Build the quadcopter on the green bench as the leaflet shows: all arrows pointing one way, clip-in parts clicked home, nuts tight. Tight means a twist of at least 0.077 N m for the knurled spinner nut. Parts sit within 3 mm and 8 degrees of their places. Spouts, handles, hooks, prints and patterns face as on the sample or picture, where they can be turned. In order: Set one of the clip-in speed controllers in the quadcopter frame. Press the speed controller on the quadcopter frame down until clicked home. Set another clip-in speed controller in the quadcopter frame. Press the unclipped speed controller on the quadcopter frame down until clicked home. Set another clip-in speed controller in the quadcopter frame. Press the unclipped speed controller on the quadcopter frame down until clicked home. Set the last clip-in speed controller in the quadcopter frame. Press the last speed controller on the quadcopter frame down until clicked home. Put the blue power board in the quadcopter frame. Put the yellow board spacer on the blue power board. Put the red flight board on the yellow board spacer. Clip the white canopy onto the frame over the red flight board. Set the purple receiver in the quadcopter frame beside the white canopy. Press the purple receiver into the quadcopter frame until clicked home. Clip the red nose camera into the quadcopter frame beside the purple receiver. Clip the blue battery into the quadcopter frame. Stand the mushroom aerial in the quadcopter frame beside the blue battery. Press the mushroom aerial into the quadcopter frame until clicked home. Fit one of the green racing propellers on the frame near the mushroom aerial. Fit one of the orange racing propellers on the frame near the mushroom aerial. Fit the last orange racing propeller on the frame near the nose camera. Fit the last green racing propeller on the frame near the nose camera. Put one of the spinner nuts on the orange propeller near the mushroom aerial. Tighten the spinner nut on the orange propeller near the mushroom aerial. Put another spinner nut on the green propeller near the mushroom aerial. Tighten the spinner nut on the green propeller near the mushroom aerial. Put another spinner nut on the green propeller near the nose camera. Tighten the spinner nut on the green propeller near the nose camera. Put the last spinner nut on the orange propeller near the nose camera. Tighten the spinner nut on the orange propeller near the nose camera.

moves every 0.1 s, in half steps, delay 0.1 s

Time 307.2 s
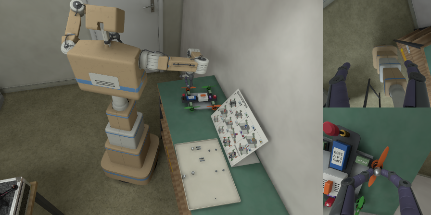C549 R556802570500600500469500595014t500485646i500515646e564714522 L412753629500600500597500475126t500575646i500426647e362663611

R497498498500618500500
R496498500500616500500
R496498500501616498500
R496498500501616498500
R497498501500606500500
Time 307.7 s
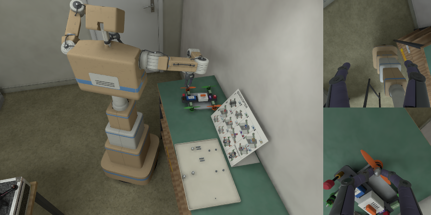C549 R556802570500600500568500574014t500485646i500515646e564714522 L412753629500600500597500475126t500575646i500426647e362663611

R498494499500570500500
R498492499500528500500
R498492499
hold
hold
R496496500t500507497i500491497
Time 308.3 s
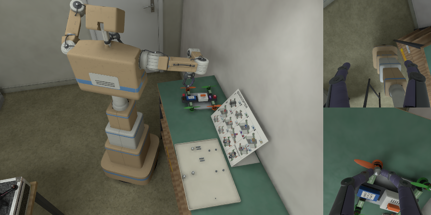C549 R556802570500600499592501540014t500485646i500515646e564714522 L412753629500600500597500475126t500575646i500426647e362663611

R496498500t500502499i500497499
R498496499501490498500t500499500i500501500
R498494499500472500500t500497500i500503500
R498494499500434500500t500495500i500505500
R498496499500400500500t500495500i500505500
R498498499500382500500i500503500
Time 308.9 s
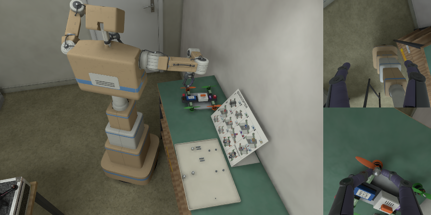C549 R556802570500600500580500561021t500481646i500518647e564714522 L411753629500600500597500475126t500575646i500426647e362663611

R497498498500376500500t500499500
R497496498500376500500
R498496496500376500500e500494507
R498498496500378500500
R498496499500378500500
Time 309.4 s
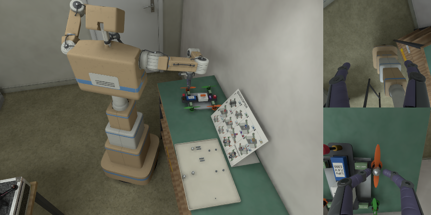C549 R556802570500600500483500599027t500478646i500521647e564713522 L412753629500600500597500475126t500575646i500426647e362663611

R497496498500376500500
R497496498500376500500
R497496498500374500500
R498496499500376500500
R498498499500376500500
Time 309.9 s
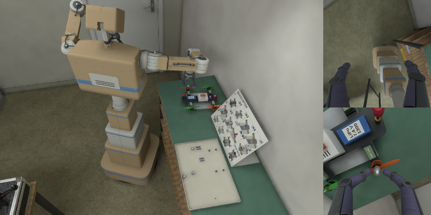C549 R556802570500600500404499528027t500478646i500521647e564713522 L412753629500600500597500475126t500575646i500426647e362663611

R497498498500374500500e500492507
R497496498501376498500
R498496499501378498500
R498496496500378500500
R497496498500376500500
